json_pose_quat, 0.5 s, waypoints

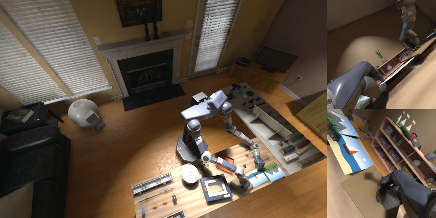R 702 -15 55, 0 0 -100, 96 30 -1, 12, tips 15 34 124, 21 61 125, 4 60 126, -13 55 121, -28 57 109. L 692 235 41, 61 -44 -66, -54 39 -75, 0, tips 16 -40 123, 16 -57 125, 6 -44 67, -10 -40 59, -21 -39 54. Base. Camera 518 -757 1587, -54 28 -79, 50 86 -3
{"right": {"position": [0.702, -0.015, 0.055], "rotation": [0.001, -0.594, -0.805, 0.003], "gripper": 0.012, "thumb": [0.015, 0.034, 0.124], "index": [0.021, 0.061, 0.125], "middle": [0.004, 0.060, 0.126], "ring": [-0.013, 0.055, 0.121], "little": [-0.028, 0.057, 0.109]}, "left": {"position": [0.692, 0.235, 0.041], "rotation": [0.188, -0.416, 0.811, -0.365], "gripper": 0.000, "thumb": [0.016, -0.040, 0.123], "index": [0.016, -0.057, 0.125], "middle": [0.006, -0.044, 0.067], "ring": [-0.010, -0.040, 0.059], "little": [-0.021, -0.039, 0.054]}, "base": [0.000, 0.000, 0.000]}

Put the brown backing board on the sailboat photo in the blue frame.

{"right": {"position": [0.701, -0.016, 0.137], "rotation": [0.003, -0.597, -0.803, -0.002], "gripper": 0.000, "thumb": [0.016, 0.043, 0.121], "index": [0.021, 0.055, 0.123], "middle": [0.004, 0.056, 0.125]}, "left": {"position": [0.697, 0.230, 0.111], "rotation": [0.189, -0.416, 0.810, -0.368], "thumb": [0.016, -0.048, 0.120], "index": [0.018, -0.045, 0.121], "middle": [0.007, -0.045, 0.063], "ring": [-0.010, -0.042, 0.057], "little": [-0.021, -0.040, 0.052]}}
